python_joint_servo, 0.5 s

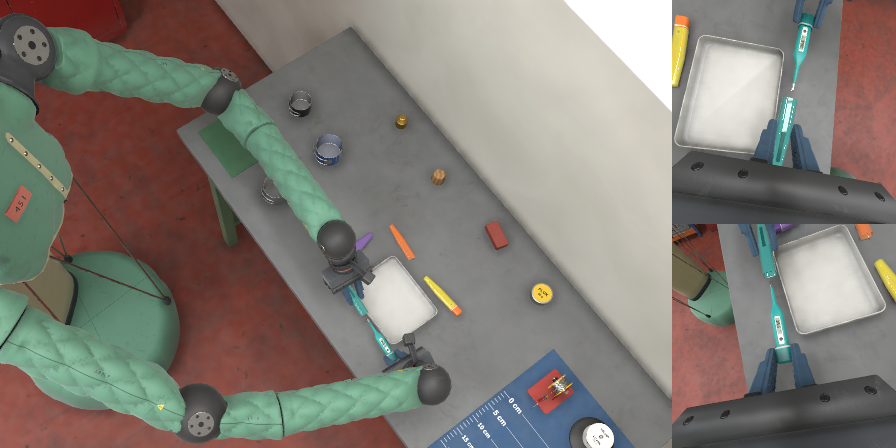R joints 61 15 -62 41 -93 92 -111, 949 -116 64, -35 40 -85, 75 66 -1, 20. L joints 39 25 -53 92 -135 70 -1, 835 18 67, 31 -35 -88, -76 -65 -1, 21. Torso joints 893. Camera 794 -534 1949, -2 36 -93, 99 15 4
right.servo_j([1.065, 0.263, -1.083, 0.718, -1.619, 1.609, -1.941])
right.gripper.move(0.020)
left.servo_j([0.686, 0.435, -0.928, 1.600, -2.359, 1.218, -0.022])
left.gripper.move(0.021)
torso.move(0.893)

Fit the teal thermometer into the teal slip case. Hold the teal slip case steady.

right.servo_j([1.055, 0.273, -1.085, 0.760, -1.622, 1.598, -1.912])
right.gripper.move(0.000)
left.servo_j([0.687, 0.433, -0.928, 1.596, -2.359, 1.217, -0.023])
left.gripper.move(0.000)
